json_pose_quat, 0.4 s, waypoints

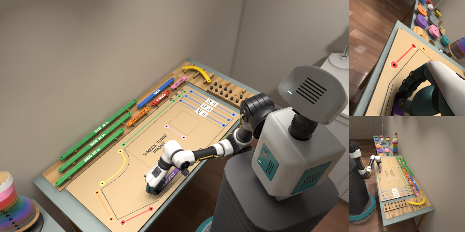R 387 -243 24, 3 1 -100, 94 34 4, 8, tips 15 35 124, 24 58 126, 6 58 125, -10 43 56, -22 42 51. Base. Camera 536 384 1248, -23 -62 -75, -94 35 0
{"arm": {"position": [0.387, -0.243, 0.024], "rotation": [0.010, 0.573, 0.819, 0.015], "gripper": 0.008, "thumb": [0.015, 0.035, 0.124], "index": [0.024, 0.058, 0.126], "middle": [0.006, 0.058, 0.125], "ring": [-0.010, 0.043, 0.056], "little": [-0.022, 0.042, 0.051]}, "base": [0.000, 0.000, 0.000]}

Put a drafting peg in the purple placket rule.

{"arm": {"position": [0.387, -0.243, 0.023], "rotation": [0.010, 0.573, 0.819, 0.014], "thumb": [0.015, 0.034, 0.124], "index": [0.024, 0.059, 0.126], "middle": [0.006, 0.059, 0.125], "ring": [-0.011, 0.042, 0.056]}}
